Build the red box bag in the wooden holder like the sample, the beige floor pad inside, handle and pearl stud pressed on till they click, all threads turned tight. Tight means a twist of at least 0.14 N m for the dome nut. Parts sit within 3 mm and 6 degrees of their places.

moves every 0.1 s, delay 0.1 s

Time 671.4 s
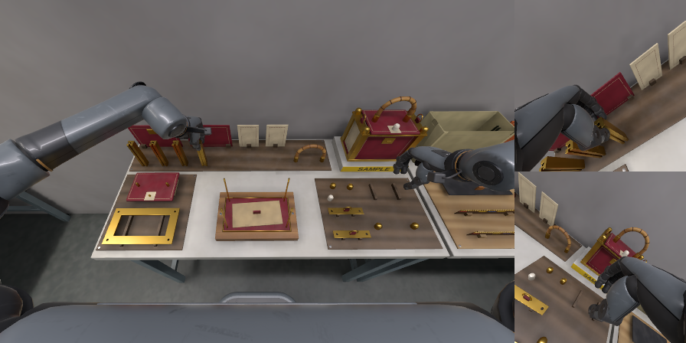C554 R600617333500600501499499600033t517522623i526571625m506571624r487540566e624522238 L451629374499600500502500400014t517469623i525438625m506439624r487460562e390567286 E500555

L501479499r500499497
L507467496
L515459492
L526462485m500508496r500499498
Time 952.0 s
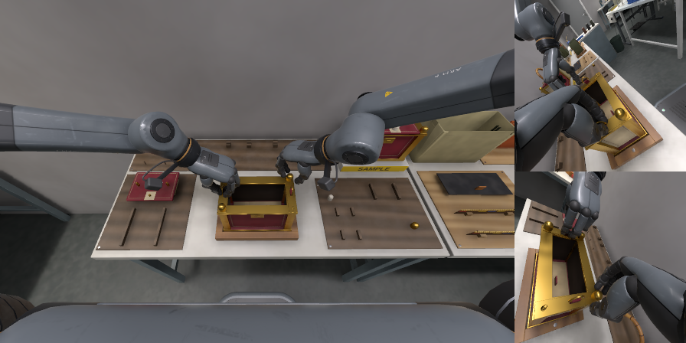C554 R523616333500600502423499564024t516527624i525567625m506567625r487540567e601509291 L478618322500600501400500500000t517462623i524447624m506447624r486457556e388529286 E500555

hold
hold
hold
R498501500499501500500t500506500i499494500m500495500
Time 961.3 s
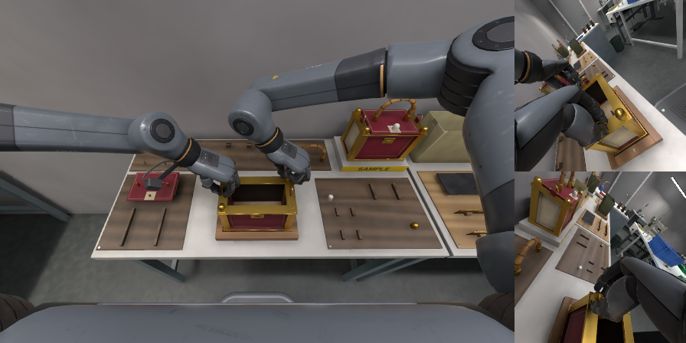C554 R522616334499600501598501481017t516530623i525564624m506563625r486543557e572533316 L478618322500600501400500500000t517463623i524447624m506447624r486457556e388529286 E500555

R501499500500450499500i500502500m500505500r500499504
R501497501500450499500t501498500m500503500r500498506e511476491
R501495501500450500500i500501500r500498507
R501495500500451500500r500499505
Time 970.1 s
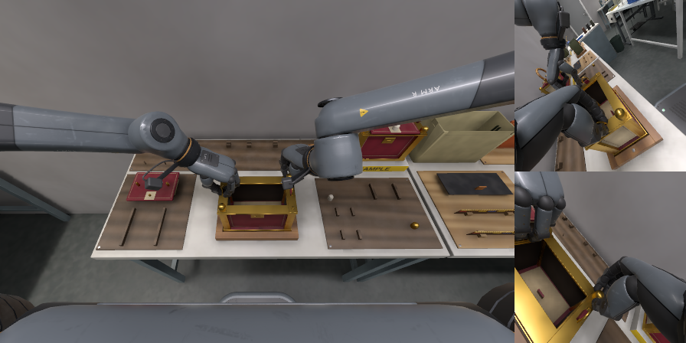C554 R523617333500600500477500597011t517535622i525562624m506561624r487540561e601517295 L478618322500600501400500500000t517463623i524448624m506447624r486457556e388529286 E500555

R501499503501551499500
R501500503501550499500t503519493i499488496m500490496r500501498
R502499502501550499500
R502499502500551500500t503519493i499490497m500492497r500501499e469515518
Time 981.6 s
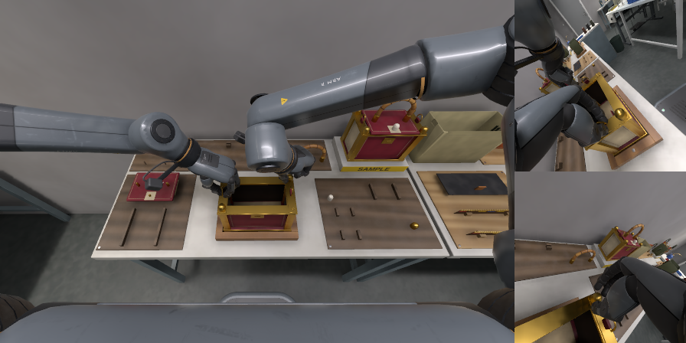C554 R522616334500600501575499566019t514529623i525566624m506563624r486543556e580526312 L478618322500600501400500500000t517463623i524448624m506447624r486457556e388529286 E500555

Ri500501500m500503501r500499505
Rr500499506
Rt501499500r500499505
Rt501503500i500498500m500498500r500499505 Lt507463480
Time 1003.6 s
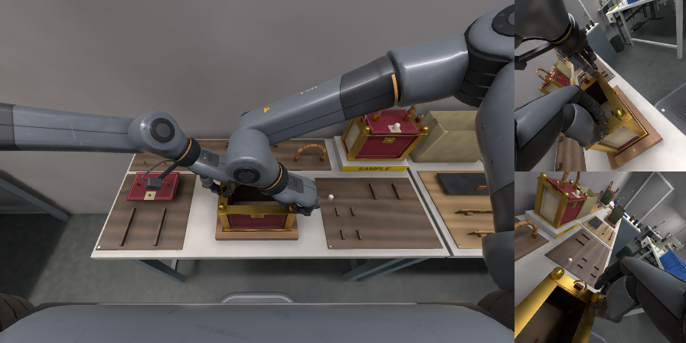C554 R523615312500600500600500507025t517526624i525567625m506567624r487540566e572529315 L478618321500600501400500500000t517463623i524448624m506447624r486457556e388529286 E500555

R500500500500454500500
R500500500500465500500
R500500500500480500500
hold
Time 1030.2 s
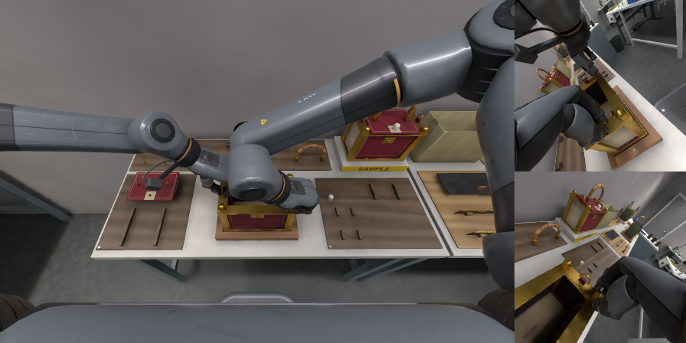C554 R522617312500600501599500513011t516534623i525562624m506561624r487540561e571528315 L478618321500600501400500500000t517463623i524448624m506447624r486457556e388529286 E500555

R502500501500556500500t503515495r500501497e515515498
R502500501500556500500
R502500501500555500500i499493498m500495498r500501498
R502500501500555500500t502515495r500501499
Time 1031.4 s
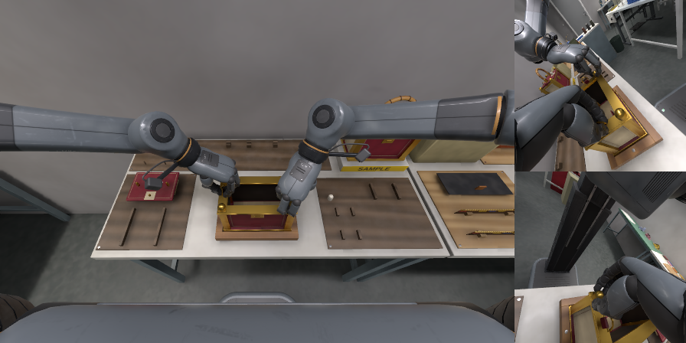C554 R524617312500600500430501429012t516534623i525562625m506562624r486543556e609538295 L478618322500600501400500500000t517463623i524448624m506447624r486457556e388529286 E500555

R501500500501553501500
R501500500501550500500
R501500500501542500500e506479481
R501500501501533500500
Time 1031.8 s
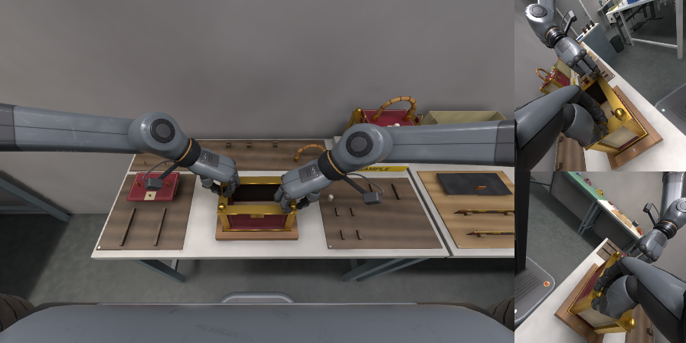C554 R524617312501600500400501500011t517535623i525563625m506562624r486543556e618531280 L478618322500600501400500500000t517463623i524448624m506447624r486457556e388529286 E500555

R501500501501525501500
R500500501501513501500t500509497
R500500501501504500500
Rm500495498
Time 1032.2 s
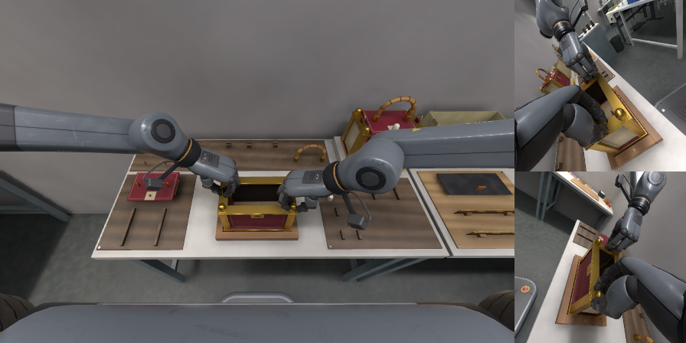C554 R524617312499600501407499537012t518535623i525563625m506561624r486543556e618525278 L478618322500600501400500500000t517463623i524448624m506447624r486457556e388529286 E500555

hold
Rt500510497
Rt500507498i500495498m500496498
R500499502501498499500t500501500i500499500m500499500
R499499502501494499500t500499500i500501500m500501500
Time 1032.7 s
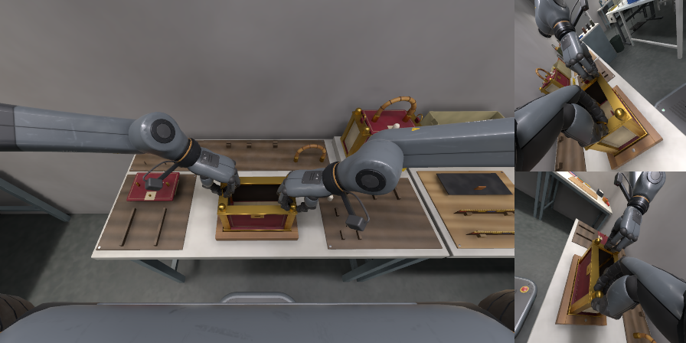C554 R524617311500600501407500537012t517534623i525564625m506562624r486543556e617525278 L478618322500600501400500500000t517463623i524448624m506447624r486457556e388529286 E500555

R499500502501485500500t500499500i500501500m500501500
R500500501500476500500t500498500i500502500m500502500
R500500501500467500500t500498500i500503500m500503500
R500500501500460501500t500496500i500504500m500505500
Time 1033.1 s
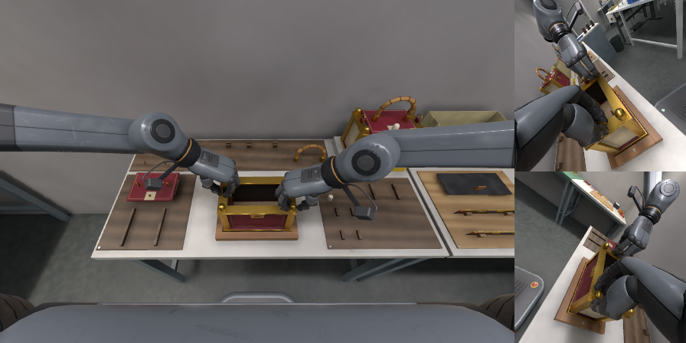C554 R524617312501600501401501512017t517532624i525566625m506564624r486543556e618528279 L478618322500600501400500500000t517463623i524448624m506447624r486457556e388529286 E500555

R500499502500455501500i500502500
R500497502500451501500t500497500m500501500r500498504
R499495502500449500500t500498500i500499500r500499505
R499495502500449500500r500499505
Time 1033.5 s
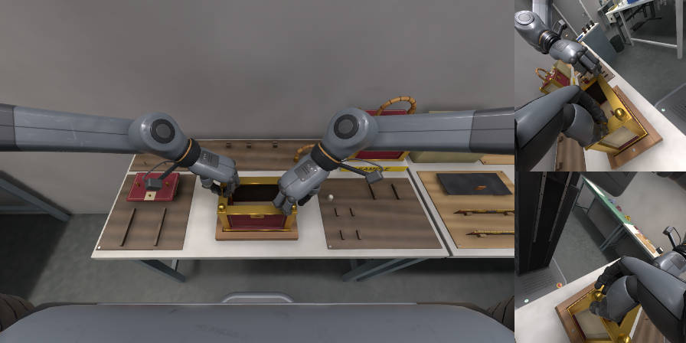C554 R524616312499600501415500447024t517528624i525568625m506567624r487541558e614535288 L478618322500600501400500500000t517463623i524448624m506447624r486457556e388529286 E500555

R500496502500449500500t500499500r500499506
R500498501500449499500m500501500r500499505e464500533
R499499501501448499500r500499504
R499500502501448499500r500500502
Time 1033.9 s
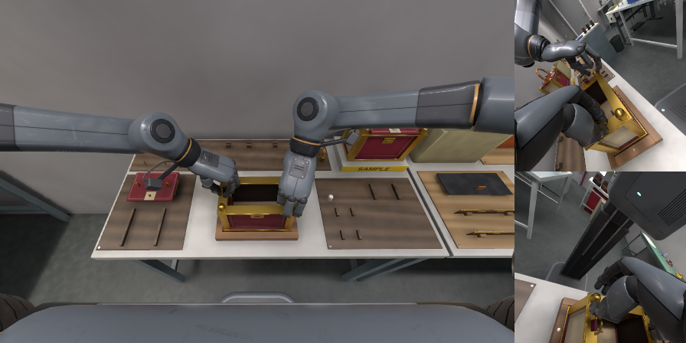C554 R523614312499600500475500403024t517527624i525568625m506567624r487540565e601537302 L478618321500600501400500500000t517463623i524448624m506447624r486457556e388529286 E500555

R500501502501448499500
R500502501501448499500
R499503501501448499500e466491515
R499505501501448499500
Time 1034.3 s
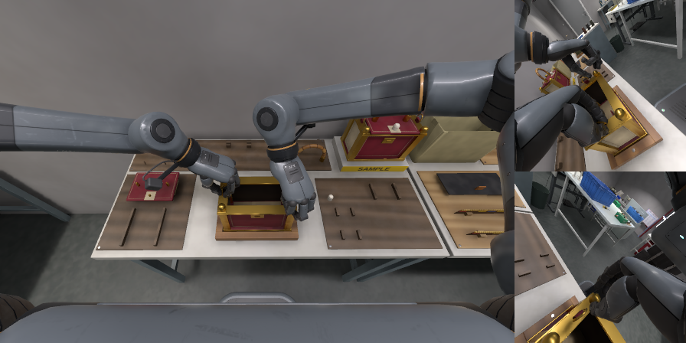C554 R523614312499600500550500413024t517527624i525568625m506568624r487540567e586537311 L478618321500600501400500500000t517463623i524448624m506447624r486457556e388529286 E500555

R500506501501454499500
R500506500501462499500
R500505501501475500500
R500503501500489500500
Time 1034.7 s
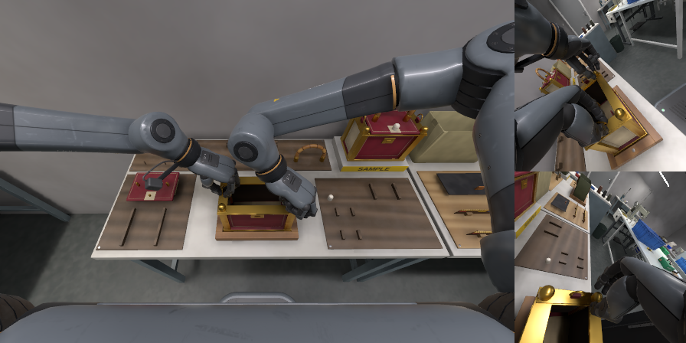C554 R523616312500600500591500459024t517527624i525568625m506568624r487540567e575533315 L478618322500600501400500500000t517463623i524448624m506447624r486457556e388529286 E500555

hold
hold
R500500501501502500500t500503500i500495499m500497500
R499500501t500505500i499493499m500496500
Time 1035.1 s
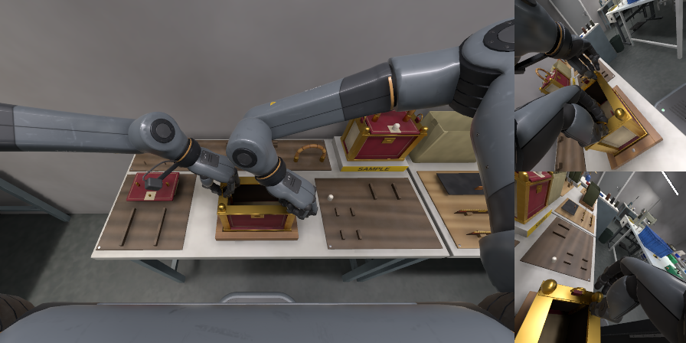C554 R523617312500600500593500464024t517527624i525567625m506568624r487540567e574533315 L478618322500600501400500500000t517463623i524448624m506447624r486457556e388529286 E500555

R499500501500502500500m500496500
R499500501500502500500t500503500m500496500
R500500501500502500500t500506498i500498499m500498499r500500499
R500500501500503500500t501513496i500494498m500495498r500500497
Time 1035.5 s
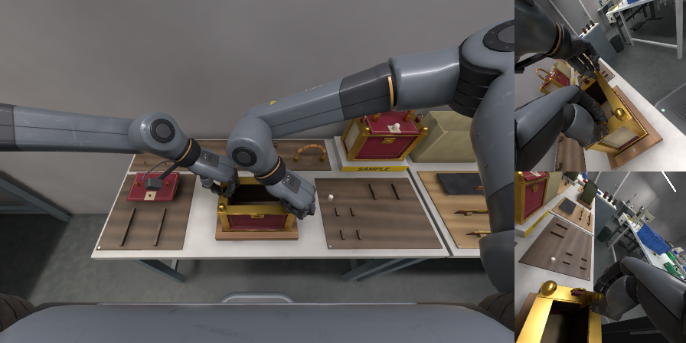C554 R522617312500600501592500461015t517531624i525562624m506563624r487540567e574533315 L478618322500600501400500500000t517463623i524448624m506447624r486457556e388529286 E500555

R500500501500512500500t501511496i500495498m500497498
R501500502500523500500t502511496i500494498m500496498r500500497
R502500501500536501500t502513496i499493498m500495498r500500497
R502500501500546501500t502515495i499492498m500494498r500500497e524506492
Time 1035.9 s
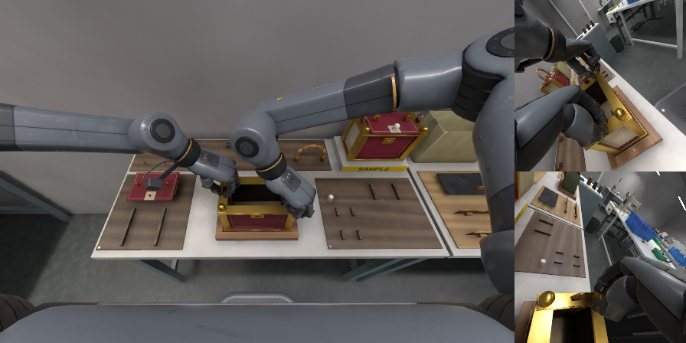C554 R523617312500600501580501440012t517533623i525562624m506562623r487540563e576535315 L478618321500600501400500500000t517463623i524448624m506447624r486457556e388529286 E500555

R502500501499550500500t503519493i499490497m500492497r500500497
R502500501499551500500t503521492i499490496m500491496r500500497
R503500500499552500500t504521492
R503500500500552500500i499489496m500490496r500501498
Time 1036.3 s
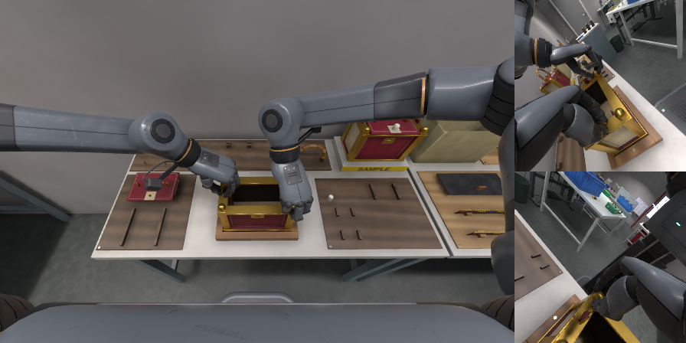C554 R523617312500600501519501402011t516534622i525561624m506562624r487540559e588538311 L478618321500600501400500500000t517463623i524448624m506447624r486457556e388529286 E500555

R502500500500552500500
R502500500500552501500t504520493i499490497m500491496r500501499
R502500500500552501500t504519493r500501499e537493465
R502500500500552500500t504517494i499490497r500501499
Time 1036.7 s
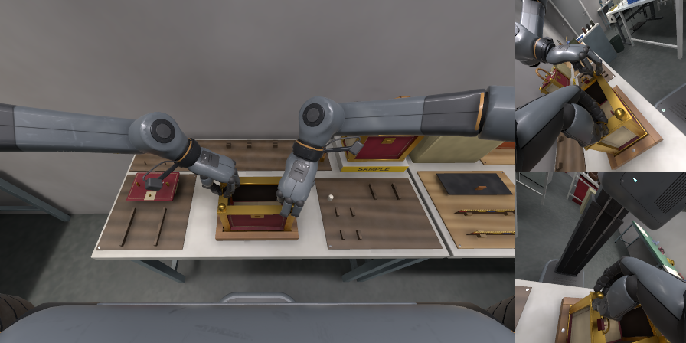C554 R524617312500600501445501416011t516535622i525561624m506562624r487542558e604539300 L478618321500600501400500500000t517463623i524448624m506447624r486457556e388529286 E500555

R501501500500552500500t504515495i499491497m500491497r500501499
R501501500500552501500t504514496m500491497
R501501500501552501500t504513496m500492497
R501501501501550500500i499492498e509478475
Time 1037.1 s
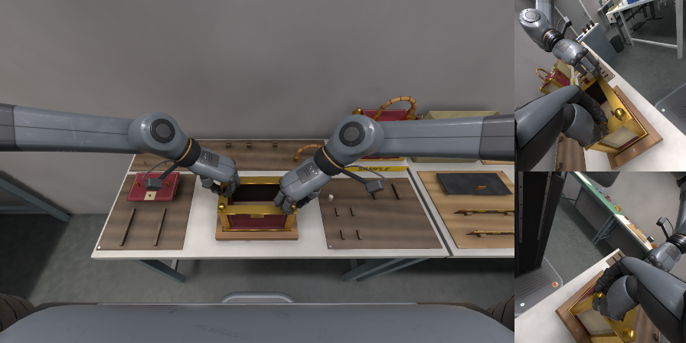C554 R524617311500600501403500478011t516535622i525561624m506564624r486543556e616535285 L478618322500600501400500500000t517463623i524448624m506447624r486457556e388529286 E500555

R500500503500542500500t504511497i499494498
R501500504500532501500t503510497m500489496
R501500504501520501500m500488495
R502500505501509500500i500496499
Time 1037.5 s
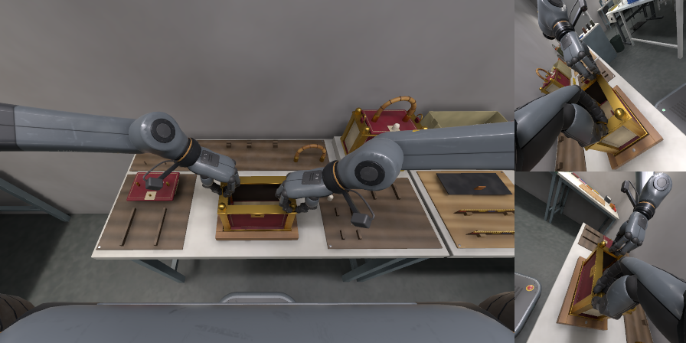C554 R524617311499600500405499532009t518537622i525558623m506565625r486543556e618526278 L478618322500600501400500500000t517463623i524448624m506447624r486457556e388529286 E500555

hold
Rt501508498i500498500
R502501505t501507498m500490496
R502501506t500503499i500499500m500496499
R502501508501500499500t500500499i500500499m500501500
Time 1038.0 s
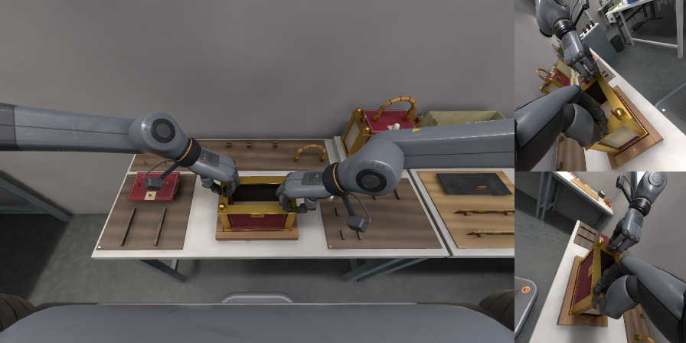C554 R523617311500600501407499536009t518536623i524558624m506565625r486543556e617525278 L478618322500600501400500500000t517463623i524448624m506447624r486457556e388529286 E500555

R503502509501499499500t500499500i500501500m500501500
Rt500499500i500502500m500502500
R502501507501492500500t500499500i500500499m500503500
R502501506501482500500t500497500i500501499m500504500
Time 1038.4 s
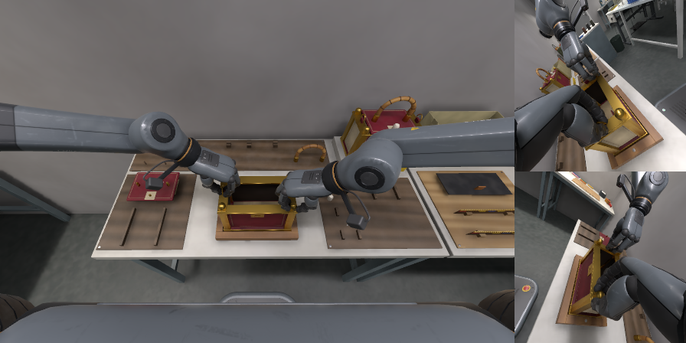C554 R524617312500600501406500535014t518534623i525562624m506566625r486543556e617525279 L478618322500600501400500500000t517463623i524448624m506447624r486457556e388529286 E500555

R502501505500470499500
R501501503500459500500m500499500
R500500502500459501500i500496499
R500500501500466501500i500495498m500499500
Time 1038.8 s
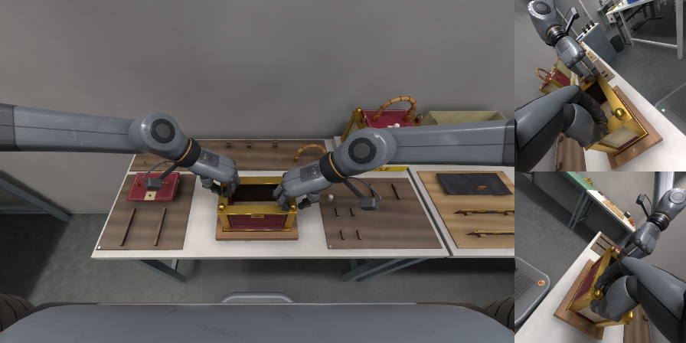C554 R524617313501600501400501495021t518531623i525567624m506569625r486543556e617531282 L478618322500600501400500500000t517463623i524448624m506447624r486457556e388529286 E500555

R500500500500478501500i499494498
Ri499493498
hold
Ri499494499
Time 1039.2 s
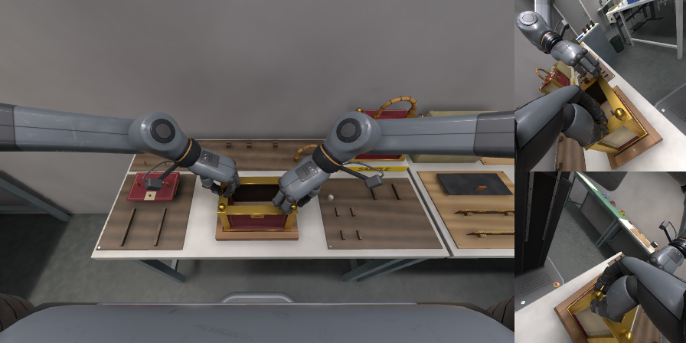C554 R524617312499600501408500462019t518531623i525565624m506568625r486543556e615535286 L478618321500600501400500500000t517463623i524448624m506447624r486457556e388529286 E500555

Rt499497501i500500501m500498500r500498505
R501500501500500499500t499501501i500503501m500494500r500498510
R500500500500501499500
Rt499504500i500502500m500494500
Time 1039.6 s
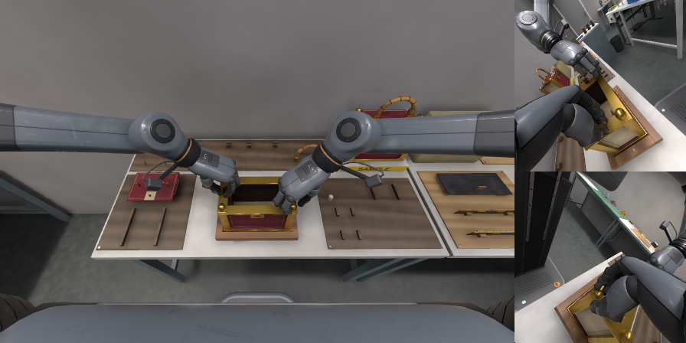C554 R524617312500600501408500462019t517530624i525567625m506565625r487540564e615535287 L478618322500600501400500500000t517463623i524448624m506447624r486457556e388529286 E500555

R500501500500501499500t500501500i500499500m500499500r500500502
R500501500500502499500t501511496i499493498m500494497r500500499
R500500500500502500500t502523491i499487496m500489494r500500497
R500500500500508501500t502517494i499491498m500491496
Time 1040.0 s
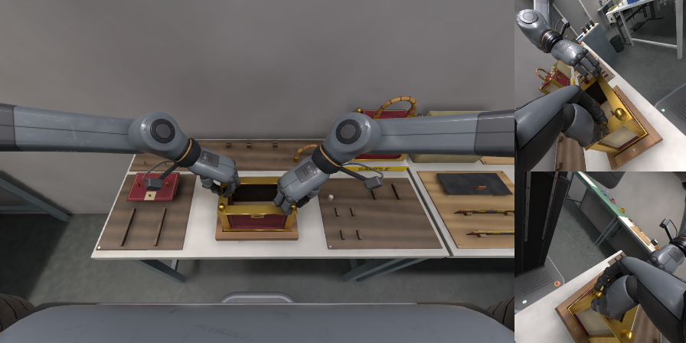C554 R524617312501600501407501464012t517534623i525564624m506562624r487541566e615534287 L478618321500600501400500500000t517463623i524448624m506447624r486457556e388529286 E500555

R500500499500517500500t502518493i499491498m500490496r500500497
R500499498500529500500t504523491i499489497m500488495r500500497
R500500499500540500500t505527488i499487495m500485493
R500500500500540500500t507530486i499487495m500483492r500500497
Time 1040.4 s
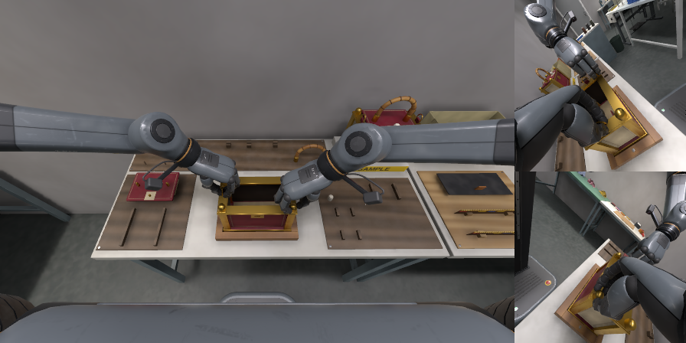C554 R524617311501600501400501496010t514536622i525562624m506562625r487541562e617532282 L478618321500600501400500500000t517463623i524448624m506447624r486457556e388529286 E500555

R500500500500533500500t508531485i499486495m500482491
R499499501500521501500t509528486i499487495m500483491r500501497
R499499502500510501500t510528487
Rr500501498
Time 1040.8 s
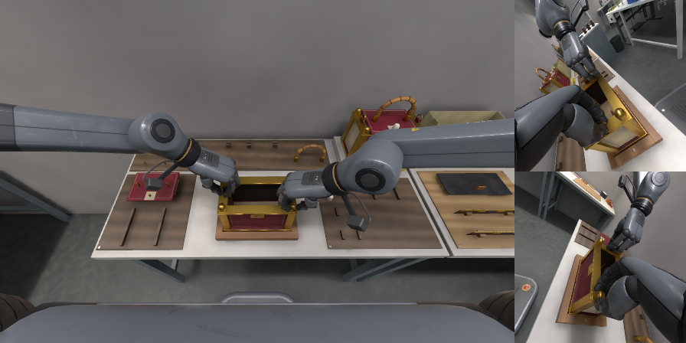C554 R524617311500600502406500535009t512537622i525562624m506562624r487541558e617525278 L478618322500600501400500500000t517463623i524448624m506447624r486457556e388529286 E500555

Rr500501498
Rt511525488i499490496m500484492
Rt506513496i500495499m500492497r500501500 Lt507463480i498520489
R499498503499499500500t499500500i500501500m500500501r500499501
R499498504t500499500m500501500
